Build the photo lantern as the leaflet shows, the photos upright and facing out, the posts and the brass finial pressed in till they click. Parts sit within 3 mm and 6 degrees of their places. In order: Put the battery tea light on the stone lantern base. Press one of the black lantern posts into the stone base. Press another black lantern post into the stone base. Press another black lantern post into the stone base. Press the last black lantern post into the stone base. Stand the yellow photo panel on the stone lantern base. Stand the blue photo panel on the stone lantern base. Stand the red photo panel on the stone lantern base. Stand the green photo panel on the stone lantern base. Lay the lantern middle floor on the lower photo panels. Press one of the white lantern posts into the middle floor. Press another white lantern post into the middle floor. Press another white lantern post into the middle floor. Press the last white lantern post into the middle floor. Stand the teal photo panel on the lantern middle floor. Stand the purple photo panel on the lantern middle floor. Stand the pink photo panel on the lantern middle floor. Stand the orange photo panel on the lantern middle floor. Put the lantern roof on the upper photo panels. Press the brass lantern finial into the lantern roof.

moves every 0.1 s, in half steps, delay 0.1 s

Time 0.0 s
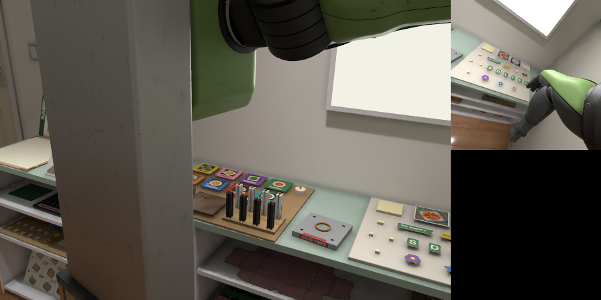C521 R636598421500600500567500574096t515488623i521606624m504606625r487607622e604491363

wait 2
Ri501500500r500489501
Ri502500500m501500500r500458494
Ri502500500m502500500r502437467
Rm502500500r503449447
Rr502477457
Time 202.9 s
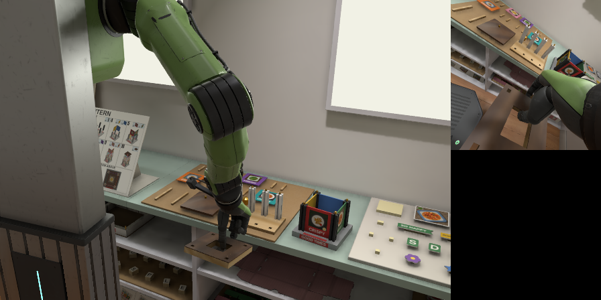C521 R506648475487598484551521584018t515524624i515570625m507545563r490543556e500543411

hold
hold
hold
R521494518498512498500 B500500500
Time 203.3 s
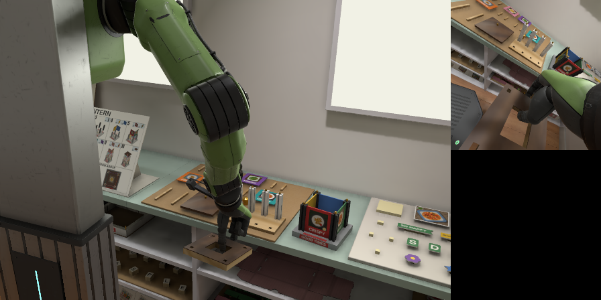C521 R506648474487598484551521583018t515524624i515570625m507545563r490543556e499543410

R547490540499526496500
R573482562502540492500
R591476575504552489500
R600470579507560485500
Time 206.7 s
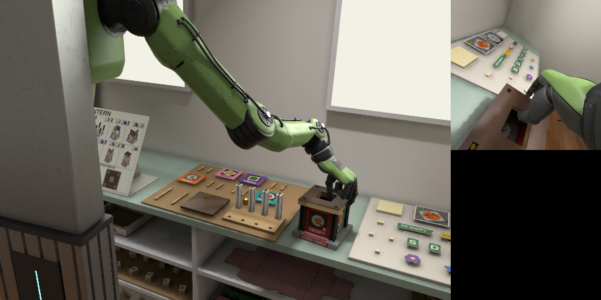C521 R588640518502600501583499445018t515524624i515570625m507545563r490543556e517571478

R500506500
R500502502500500500500
hold
hold
Rt500515496i502485496
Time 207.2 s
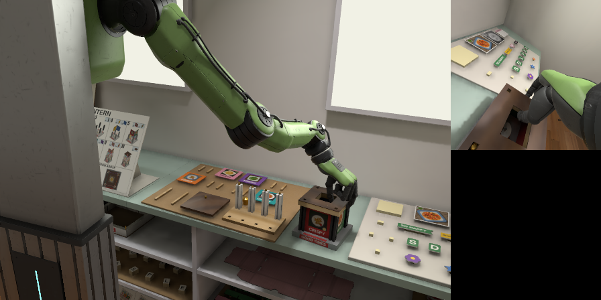C521 R588641518501600501583500445019t515523624i515571625m507545563r490543556e517571479

Rt500505499i501495499
Rt500499500i500501500
Rt500498500i500502500
Rt500497500i500503500
Rt500496500i500504500
Rt500494500i500505500m500499505r500498504
Ri500503500m500498507r500497506
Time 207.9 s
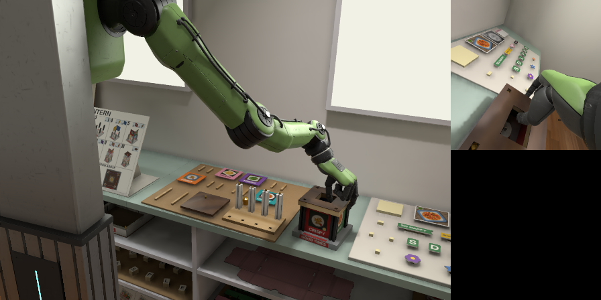C521 R588641518501600501583500445026t515519624i515576625m507544564r490543557e517571479

Ri500501500m500499509r500497507
Rt500499500m500500506r500499506
R500498500m500501504
R500484500498500498500
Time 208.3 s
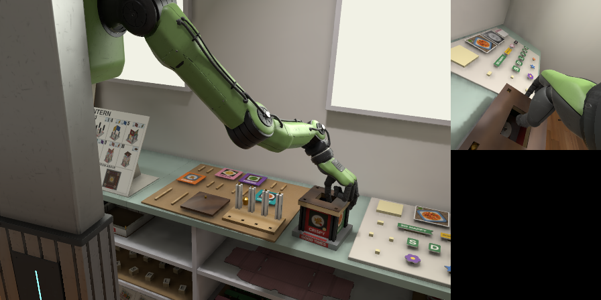C521 R588641518501600501583499445029t515516624i515577625m507543573r490540565e517571479

R496468499496500497500t500505500i500496500m500500502r500500501
R483462494492502498500i500495500
R466464487487506502500t500505500i500495500
R437472477482510507500t500504500i500495500
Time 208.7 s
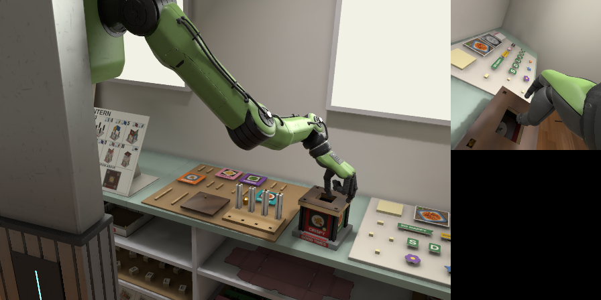C521 R584633516502600496582496443023t515520624i515573625m507543574r490540566e518570474

R412480470480512510500t500504500i500495500
R401494464481512513500t500504500
R404506462484512511500t501505499i501495499m500500499
R420512470488510510500t500502500i500499500m499500500
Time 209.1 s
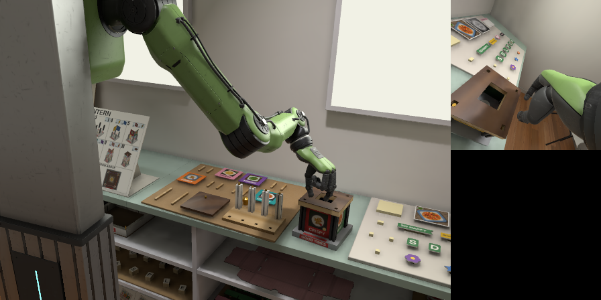C521 R565631508495598483578494437015t515525624i515568625m507543574r490540566e513574467

R443512480492508509500t501505499i501494499m500500499r500500499
R471508490t500498500i500502500m500501500r500501500
R490504498t500499500
Ri499503501m500500501r500500501
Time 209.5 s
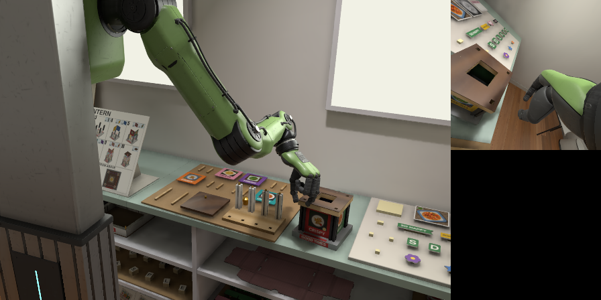C521 R557633505491598480576494435014t515526624i516567625m506544574r490541566e510576465

hold
B500500501
B500500510
B500500527
R500500502 B500500546
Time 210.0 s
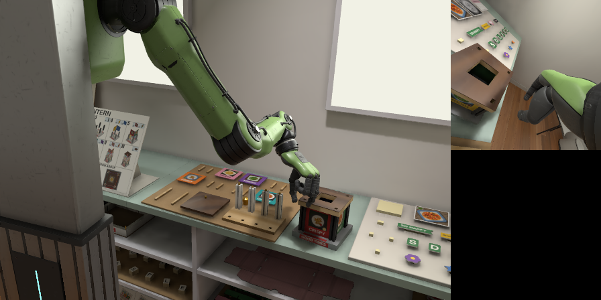C521 R557633506491598480576494435015t515526624i515568626m506543574r490540566e510576466

R499500504 B500500557
B500500559
B500500552
B500500539
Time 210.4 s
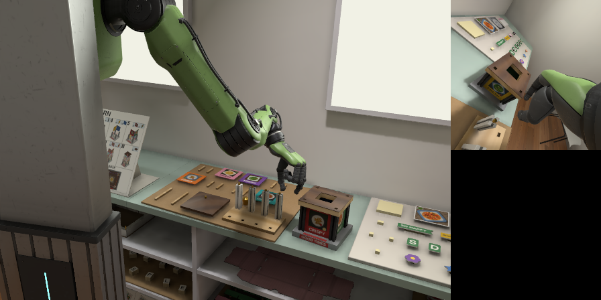C521 R550633531494598479586494449015t515526624i515568626m506543574r490540566e510576485

B500500521
R501500498
R501500498
hold
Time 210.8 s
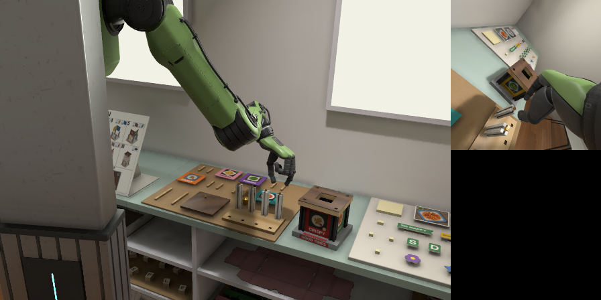C521 R546633538495597478589494454015t515526624i515568626m506543574r490540566e509576488

hold
hold
R498520499501500503500
R498540499503502503500
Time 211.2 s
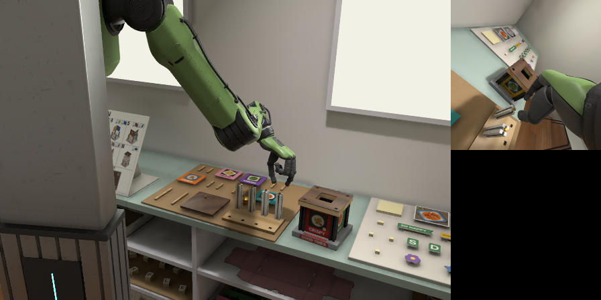C521 R547633538495598478589494454015t515526624i515568626m506543574r490540566e509576488

R500550500504502506500
R500550500505500504500
R500542500505500504500
R500530500
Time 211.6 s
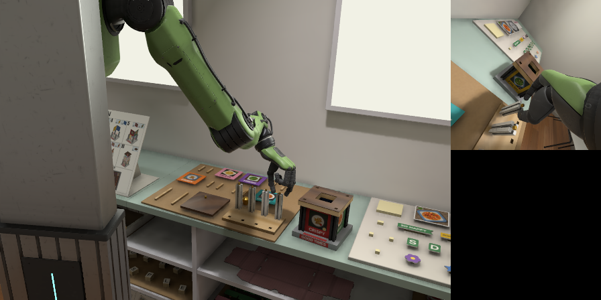C521 R546644537491598481588499453015t515526624i515568626m506543574r490540566e506578490

R500514500
R498506499500500500500
hold
R499500502500500500500t500504501i500495500
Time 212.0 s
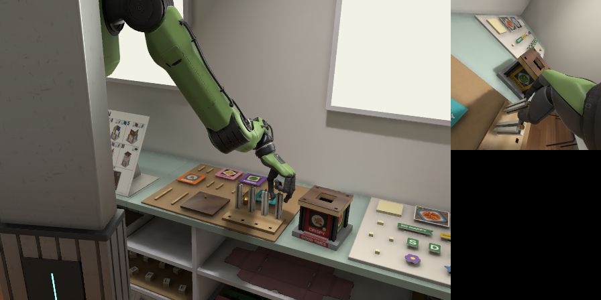C521 R546647537490598482588500453015t515526624i515568626m506543574r490540566e506578490

R500498500i500494500
Rt500505500i500493500
Rt500506500i501493500
R500500500t500506500i501493500
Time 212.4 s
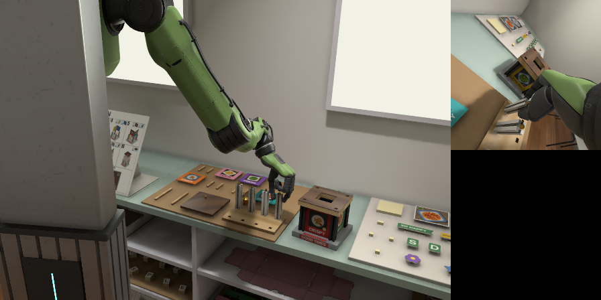C521 R546647537490598482588500453009t515529625i515563626m506543574r490540566e506578490

Rt500501499i501497499
Rt500505498i501493497m500500498r500500498
Rm500500497r500500497
Rt501508498i501493498m500500497r500500497
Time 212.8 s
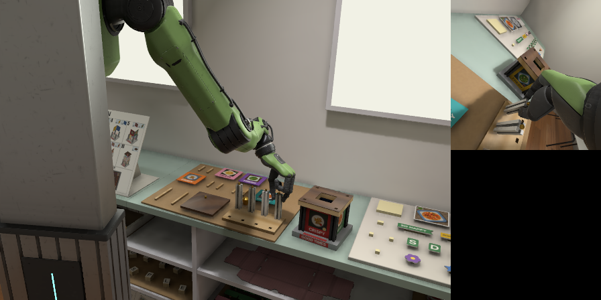C521 R546647537490598482588500453006t515530625i516559625m507543574r490540565e506578490

Rm500500497r500500497
hold
Rm500500497r500501498
hold
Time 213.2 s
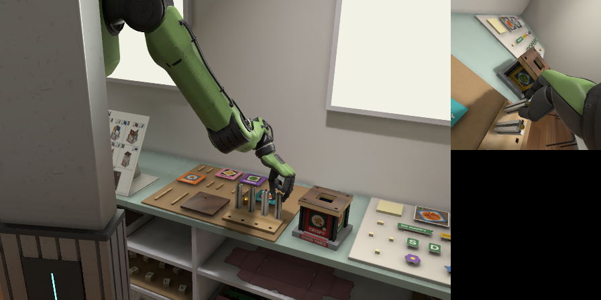C521 R546647537490598482588500453006t515531624i516560626m507544569r490541561e506578490

R500496500
R497480501498500499500
R500464504497500497500m500500499r500500499
R516452518497500497500
R536444532497498497500
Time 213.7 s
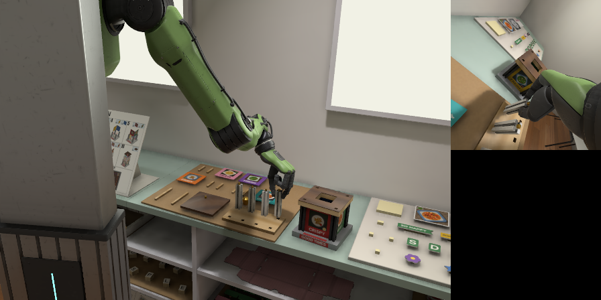C521 R547642538492598480588498453006t515531624i516560626m507544568r490541561e508577491

R560436546
R578432551498500499500
R591432551
R597432543500498500500
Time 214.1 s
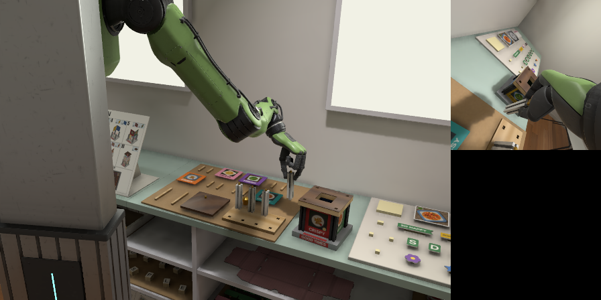C521 R560628548493597479589496454006t515531624i516560626m507544568r490541560e515570503

R600436526499498502500
R598440512499498502500
R581452502501498503500
R556466497502496501500
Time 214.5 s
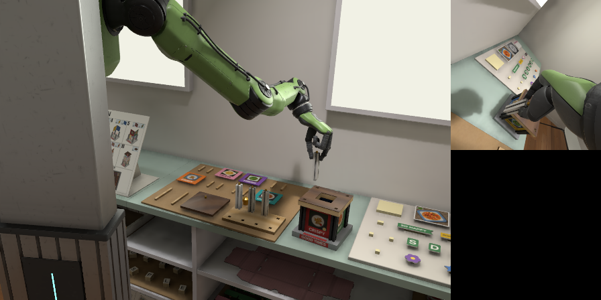C521 R581615553491597478589498455006t515531624i516560626m507544568r490541560e522558514

R528484496
R508494497
Rt502507499
hold
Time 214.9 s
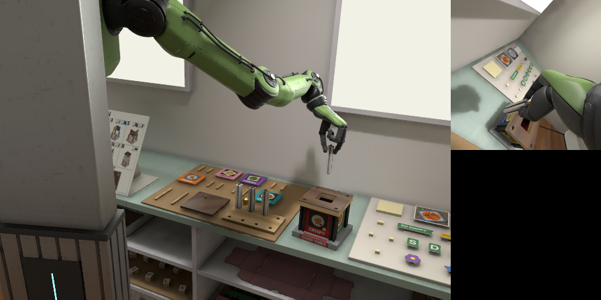C521 R587612553491597479590498456006t515531624i516560626m507544568r490541560e523556515

B500500499
B500500489
B500500473
R502500496 B500500458
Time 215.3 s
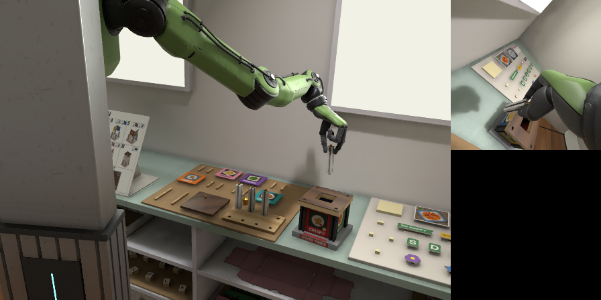C521 R588612549491597479589498454006t516531625i516560626m507544568r490541560e525556511

B500500454
B500500462
B500500479
R496498505500500500500
